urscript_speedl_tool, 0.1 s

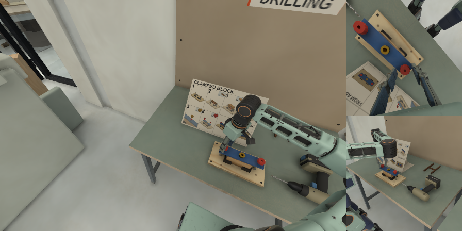R 270 649 368, 0 100 0, -82 0 -57, 49. Base. Head 26 49. Camera 772, 0 75 66, 100 0 0

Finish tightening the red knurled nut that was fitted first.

speedl(in_tool([0.128, -0.058, -0.095, 0.05, -0.06, -1.00]), a=5)
rq_move(165)
set_base([0.000, 0.000, 0.00])
set_head([0.00, 0.00])
